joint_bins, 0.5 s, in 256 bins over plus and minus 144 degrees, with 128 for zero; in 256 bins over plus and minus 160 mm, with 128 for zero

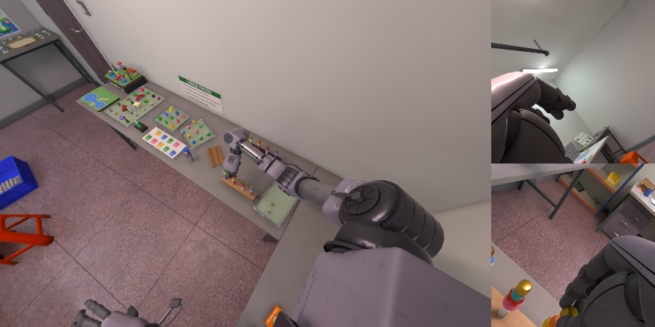R joints 22 22 70 57 -103 -100, 463 -352 189, 0 0 -100, -15 99 0, 7, tips 16 35 124, 21 57 126, 5 57 125, -12 43 55, -28 40 51. L joints -26 8 136 136 31 -134, 443 258 384, 75 26 -61, -59 -17 -79, 96, tips 15 12 123, 26 -105 124, 5 -106 125, -16 -106 122, -40 -102 103. Torso joints 666. Base. Camera 197 -55 983, 28 -42 -87, -83 -55 0

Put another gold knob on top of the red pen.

130 127 125 126 128 127 0 128 128 128 128 128 128 128 128 128 128 128 128 128 128 128 128 128 128 128 128 128 255 128 128 128 128 128 128 128 128 128 128 128 128 128 128 128 128 128 128 128
